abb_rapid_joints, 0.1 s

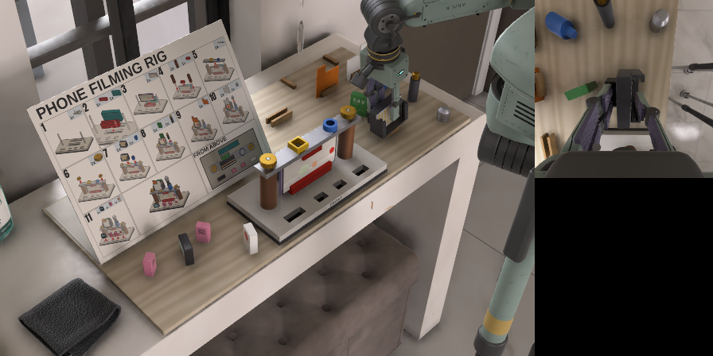R joints 73 108 -81 134 -76 93 -29, 560 -58 78, 1 -18 -98, -100 -3 0, 37. Torso joints 611. Base. Camera -235 953 1039, 56 -48 -68, -65 -76 0
MoveAbsJ [72.6,107.9,-80.6,134.4,-76.2,93.2,-29.3], vmax, fine, tool0;
g_MoveTo 37.0;
Set_torso [611.3];
Set_base [0.0,0.0,0.0];

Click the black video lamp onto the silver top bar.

g_MoveTo 10.0;
Set_base [-0.1,0.0,0.0];
